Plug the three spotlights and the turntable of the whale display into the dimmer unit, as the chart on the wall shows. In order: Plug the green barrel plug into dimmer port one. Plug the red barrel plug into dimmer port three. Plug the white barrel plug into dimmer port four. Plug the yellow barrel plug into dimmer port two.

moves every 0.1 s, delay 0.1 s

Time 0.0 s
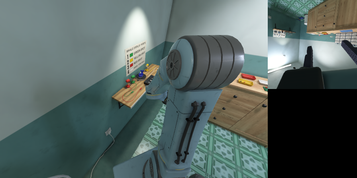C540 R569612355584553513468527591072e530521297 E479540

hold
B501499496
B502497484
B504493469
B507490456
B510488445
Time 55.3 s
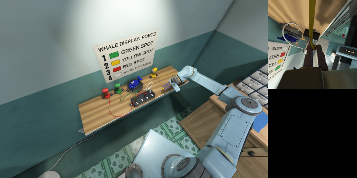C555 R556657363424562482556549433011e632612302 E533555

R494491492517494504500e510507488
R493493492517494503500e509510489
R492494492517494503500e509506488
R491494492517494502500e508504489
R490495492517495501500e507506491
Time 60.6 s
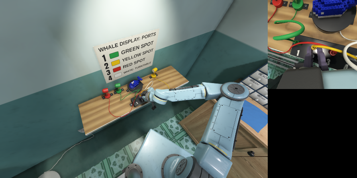C555 R510662345445573540558500581011e616601315 E533555

hold
hold
R501499500500500500510
hold
hold
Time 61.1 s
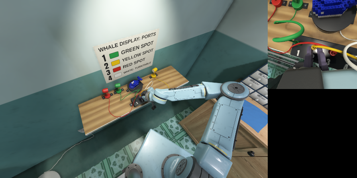C555 R510662345445574539558500581014e616600315 E533555

hold
R502496498
R504491494
R510483489
R517473485
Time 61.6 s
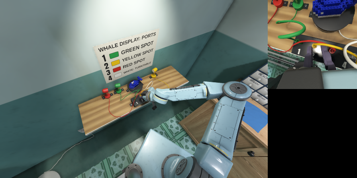C555 R511660344445574539558500581021e617598314 E533555

R524468481
R528468478
R527472479
R524479482e519478464
R516487488e511489476
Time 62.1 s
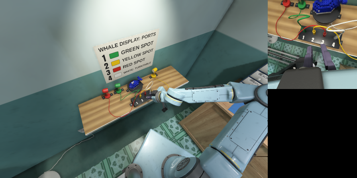C555 R524643334446574540559500581021e628582297 E533555

Re505495490
hold
hold
R500500500
R500500500500500499500
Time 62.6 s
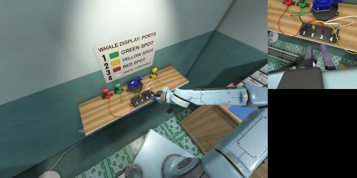C555 R528640331445574539559500581021e632578291 E533555

hold
hold
hold
hold
hold
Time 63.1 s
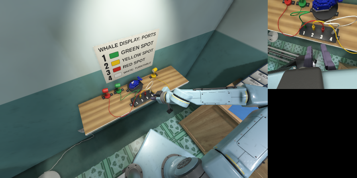C555 R528640331446574539559500581021e631577291 E533555

hold
hold
hold
hold
hold
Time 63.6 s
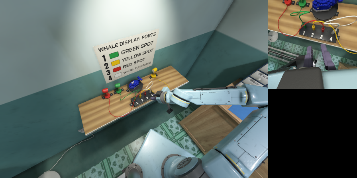C555 R528640331446574539559500581021e631577291 E533555

done
